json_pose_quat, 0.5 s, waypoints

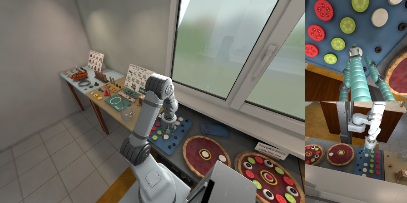R 237 -337 39, 0 1 -100, -26 -97 -1, 51. Base. Camera -4 103 761, 51 -59 -63, -76 -65 0
{"arm": {"position": [0.237, -0.337, 0.039], "rotation": [0.003, -0.991, 0.131, 0.000], "gripper": 0.051}, "base": [0.000, 0.000, 0.000]}

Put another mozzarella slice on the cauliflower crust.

{"arm": {"position": [0.237, -0.338, 0.024], "rotation": [0.003, -0.991, 0.131, -0.003]}}
